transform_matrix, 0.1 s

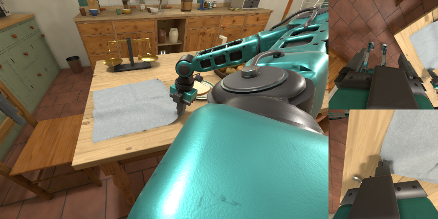R 241 -491 39, 1 0 -100, 99 -16 1, 1. L 451 -42 242, 0 0 -100, 0 -100 0, 94. Camera 82 -73 447, 37 -65 -67, -87 -50 0
right matrix: 0.159 0.987 0.005 0.241 0.987 -0.159 0.003 -0.491 0.003 0.005 -1.000 0.039; gripper: 0.001
left matrix: 1.000 0.002 -0.001 0.451 0.002 -1.000 0.000 -0.042 -0.001 0.000 -1.000 0.242; gripper: 0.094

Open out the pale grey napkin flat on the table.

right matrix: 0.096 0.995 0.005 0.229 0.995 -0.096 0.003 -0.498 0.003 0.005 -1.000 0.037; gripper: 0.002
left matrix: 1.000 0.002 -0.001 0.451 0.002 -1.000 -0.001 -0.042 -0.001 0.001 -1.000 0.242
